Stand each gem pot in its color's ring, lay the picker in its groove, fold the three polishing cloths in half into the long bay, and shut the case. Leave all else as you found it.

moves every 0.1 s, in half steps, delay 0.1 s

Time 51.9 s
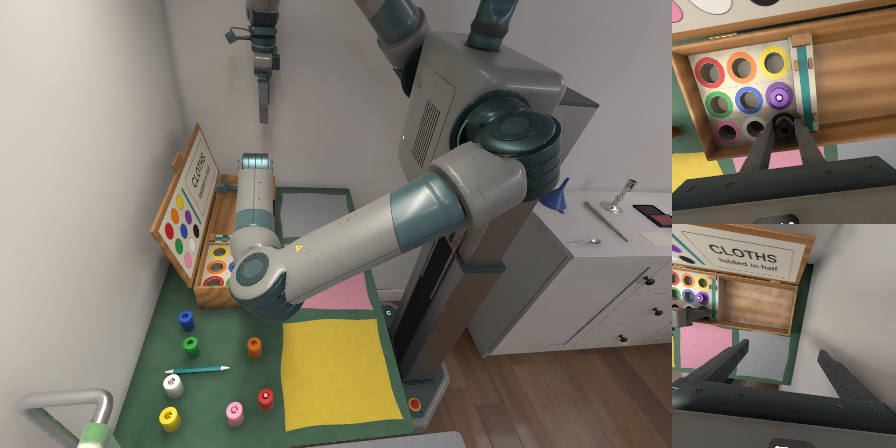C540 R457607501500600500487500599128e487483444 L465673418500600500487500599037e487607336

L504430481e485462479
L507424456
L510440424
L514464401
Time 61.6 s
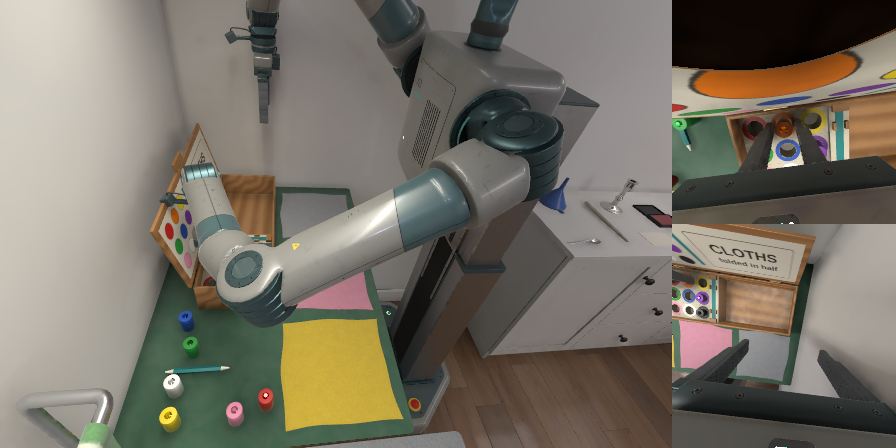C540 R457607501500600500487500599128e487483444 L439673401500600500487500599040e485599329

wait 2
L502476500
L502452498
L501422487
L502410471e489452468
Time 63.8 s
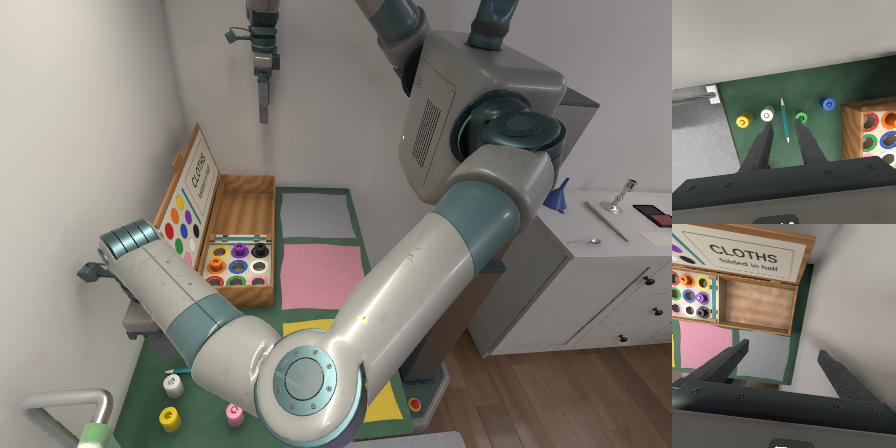C540 R457607501500600500487500599128e487483444 L437661334500600500487500599040e506585287

L500592451
L501606475e505542515
L500596492
L502576498
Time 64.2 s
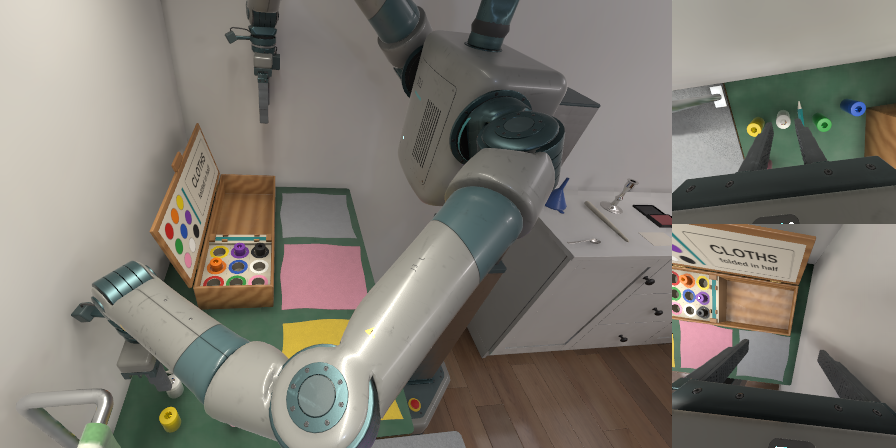C540 R457607500500600500487500599128e487483444 L437674326501600501487500599040e510589285

L502544500
hold
L502506502
hold
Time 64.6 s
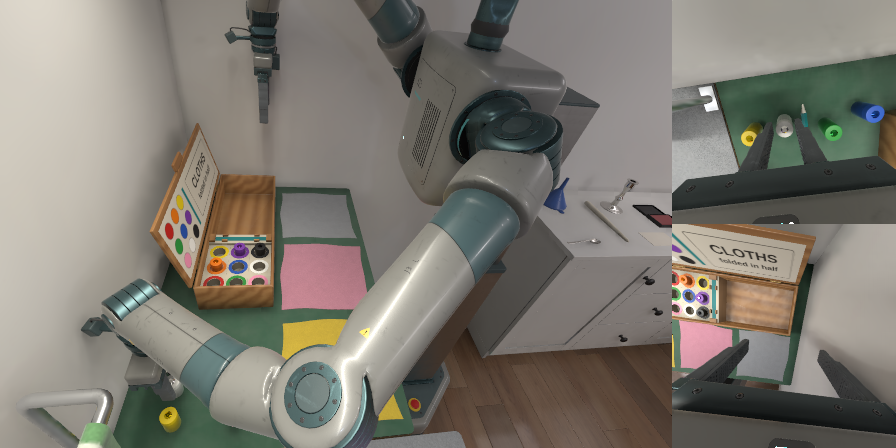C540 R457607501500600500487500599128e487483444 L437682325501600500487500599040e510593287

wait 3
L501498504
hold
L501496506
L501496504
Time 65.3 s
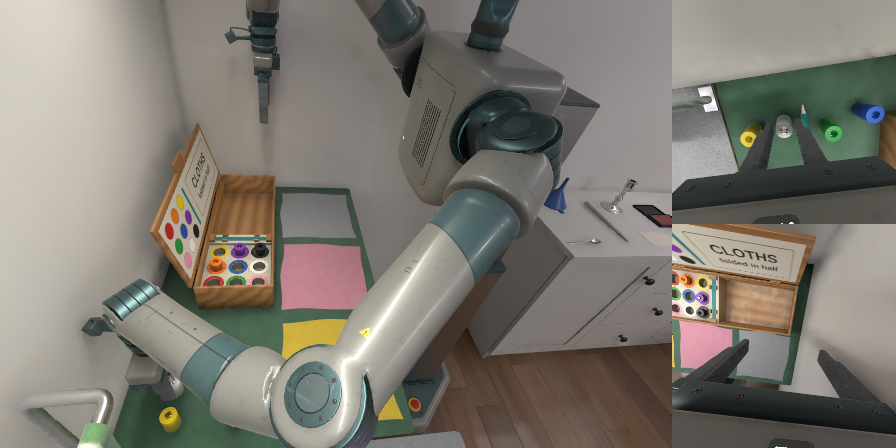C540 R457607501500600500487500599128e487483444 L437682326500600500487500599040e510593287

hold
hold
hold
L502498502500500500495
hold
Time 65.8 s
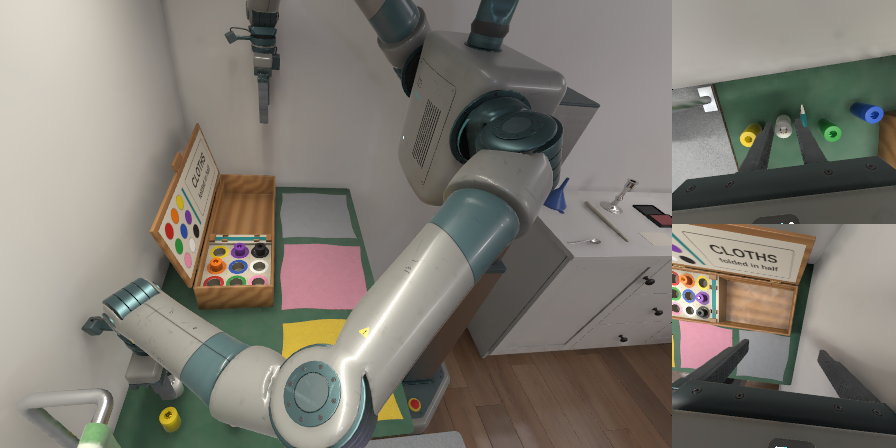C540 R457607501500600500487500599128e487483444 L437682326500600500487500599040e510593287

L502498502500500500495
hold
L502498502500500500495
hold
L502498502500500500495
hold
L502498502498500500504
hold
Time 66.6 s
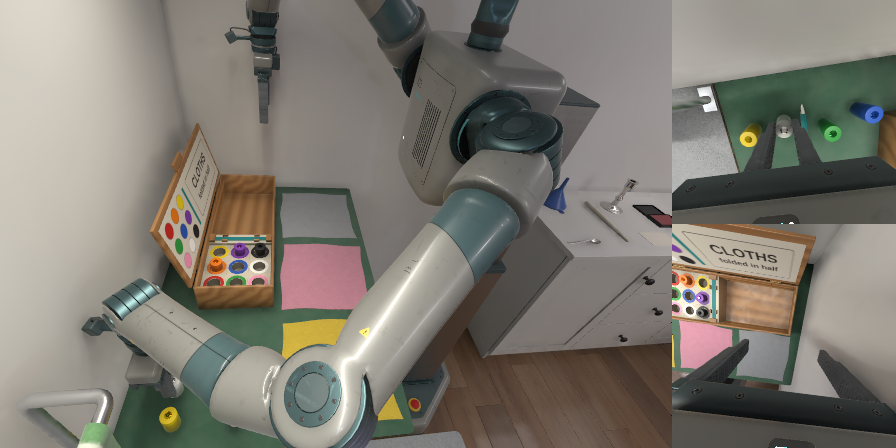C540 R457607501500600500487500599128e487483444 L437682326500600500487500599030e510593287

hold
L500498502500500500500
hold
L502486502
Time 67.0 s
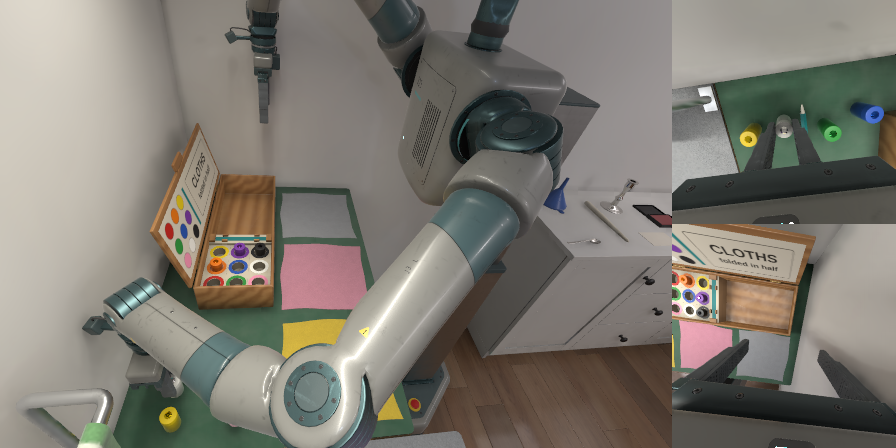C540 R457607501500600500487500599128e487483444 L437682326500600500487500599030e510593287

L502464502
L502432502
L500402502
L503384503
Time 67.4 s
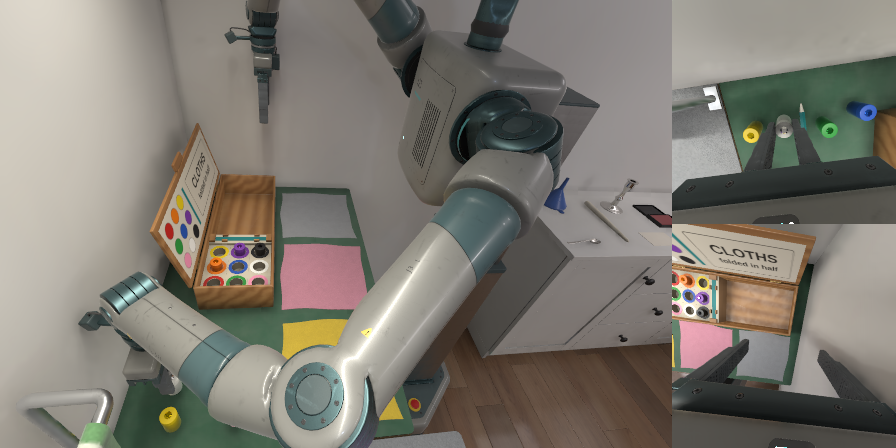C540 R457607501500600500487500599128e487483444 L437677326500600500487500599030e510592286

L506374507e492444481
L512386528e486450491
L524410556
L537442586
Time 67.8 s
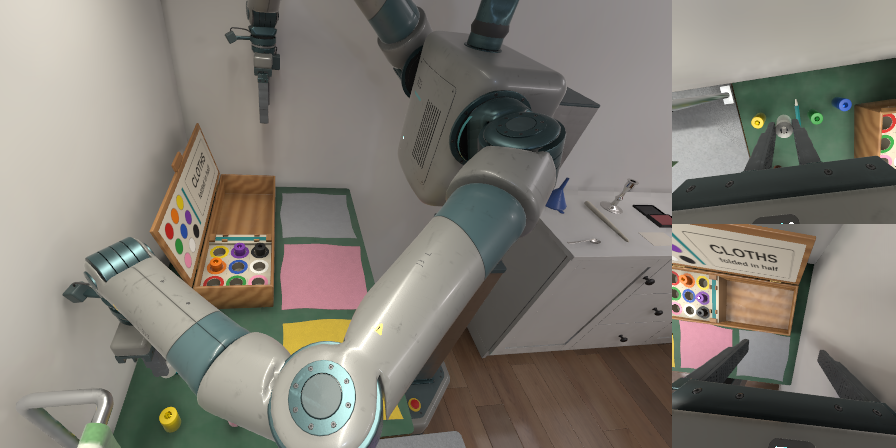C540 R457607501500600500487500599128e487483444 L437659327500600500487500599030e510584283

L545468607
L547484617
L549494623
L549498623
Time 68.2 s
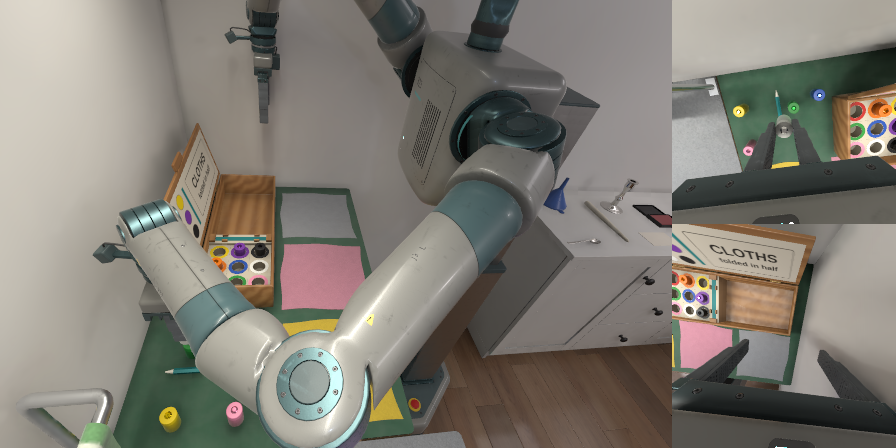C540 R457607501500600500487500599128e487483444 L443654343500600500487500599030e507583285

L551498622e461520549
L551498622e458520554
L551498622e457520558
L551498622e456522564
